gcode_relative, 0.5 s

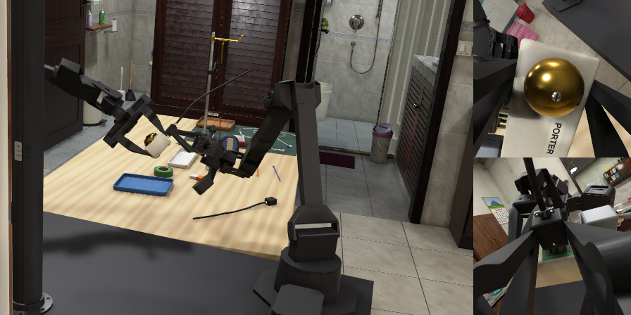R 316 -70 1049, -30 88 36, 85 42 -31, 24. L 251 -50 1033, -7 -87 -49, -48 46 -75, 55. Camera -1058 -555 1447, 93 22 -29, 26 -96 10

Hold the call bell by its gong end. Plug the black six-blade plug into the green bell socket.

T1 G91 G1 X-0.2 Y0.5 Z-1.5 A0.0 B0.1 C-0.2 S13.9
T2 G91 G1 X0.2 Y0.4 Z-1.2 A0.3 B0.2 C0.1 S45.4
